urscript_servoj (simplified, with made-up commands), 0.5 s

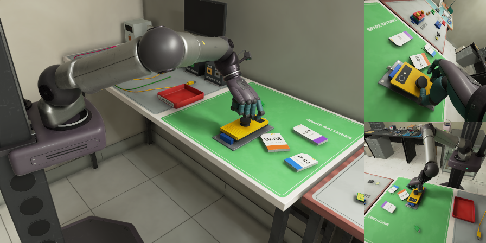R joints 55 66 74 91 -100 90 116, 571 -210 61, 0 0 -100, 14 -99 0, 28, tips 16 17 107, 16 77 107, 6 44 74, -10 40 66, -22 39 60. Torso joints 602. Camera -61 -857 572, 44 74 -51, 85 -52 0
servoj([0.9638, 1.1561, 1.2943, 1.5849, -1.7435, 1.5740, 2.0171])
rq_move(180)
set_thumb([0.016, 0.017, 0.107])
set_index([0.016, 0.077, 0.107])
set_middle([0.006, 0.044, 0.074])
set_ring([-0.010, 0.040, 0.066])
set_little([-0.022, 0.039, 0.060])
set_torso([0.602])

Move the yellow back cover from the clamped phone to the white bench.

servoj([0.9499, 1.1903, 1.2491, 1.5938, -1.7746, 1.5409, 2.0554])
set_little([-0.021, 0.039, 0.060])
